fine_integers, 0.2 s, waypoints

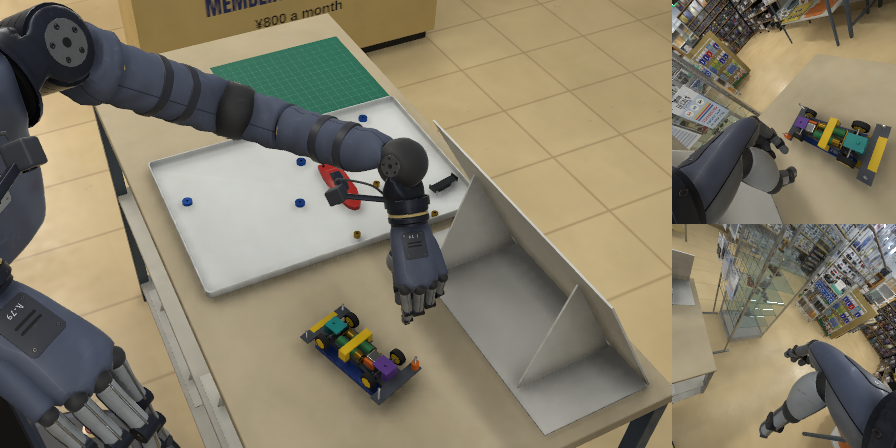R 472 -189 468, 0 0 -100, 100 0 0, 96, tips 15 -12 123, 21 106 124, 4 106 125, -13 107 122, -28 104 102. L 558 318 86, 0 1 -100, -60 80 0, 11, tips 15 -28 124, 15 -65 126, 6 -43 74, -10 -41 66, -21 -39 60. Base. Camera 789 -418 1010, -30 65 -70, 91 42 0
47232,-18898,46787,-22216,-22194,11,9600,1494,-1206,12306,2111,10565,12424,395,10633,12532,-1255,10669,12163,-2810,10437,10222,55760,31798,8602,-9850,29807,81,1133,1493,-2788,12418,1550,-6531,12570,629,-4311,7384,-967,-4069,6604,-2134,-3894,5954,0,0,0

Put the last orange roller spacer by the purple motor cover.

47240,-18897,46786,-22224,-22196,10,9600,1492,-1200,12307,2112,10562,12425,393,10631,12533,-1256,10666,12164,-2811,10436,10223,52419,35865,8785,-10915,29530,66,1226,1504,-2761,12421,1553,-6532,12568,641,-4392,7465,-969,-4073,6609,-2124,-3871,5974,9,5,0
